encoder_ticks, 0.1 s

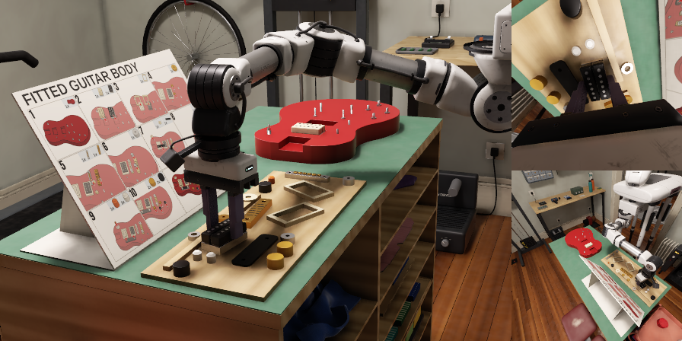R joints -17 108 -96 78 -71 89 13, 566 494 919, 0 -1 -100, 99 -16 0, 37. Torso joints 550. Base. Camera 70 1304 1335, 45 -83 -32, -89 -46 -5
1854,3280,960,2936,1240,3062,2200,37,550,0,0,2048

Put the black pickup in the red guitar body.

1892,3305,980,2969,1258,3071,2234,28,550,0,0,2048
